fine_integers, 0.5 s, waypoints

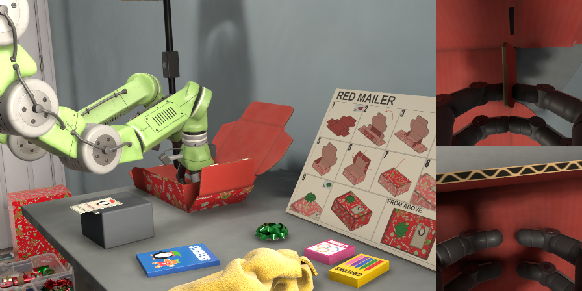R 557 8 763, 6 16 -98, 6 98 17, 12, tips 18 -13 130, 18 15 130, -18 15 130, -18 -16 131. L 654 150 830, 61 -4 -79, 7 100 1, 0, tips 19 9 130, 18 -6 131, -18 -6 130, -18 6 130. Base. Camera -95 -1250 1169, 49 85 -19, 86 -50 -5
55744,842,76253,989,30707,2572,1156,1836,-1304,12951,1842,1452,13022,-1842,1460,13028,-1842,-1554,13084,65394,15027,82985,873,24871,-203,0,1861,866,12982,1842,-579,13111,-1842,-565,13036,-1842,564,13042,0,0,0

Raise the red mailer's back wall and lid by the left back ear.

55612,704,75122,959,30673,2644,2725,1736,-2804,13951,1842,1478,13036,-1842,1485,13042,-1842,-1537,13161,62664,14796,80763,791,24004,-283,0,1857,-287,12148,1842,1406,11542,-1842,1427,11602,-1842,-1431,11608,0,-11,-5
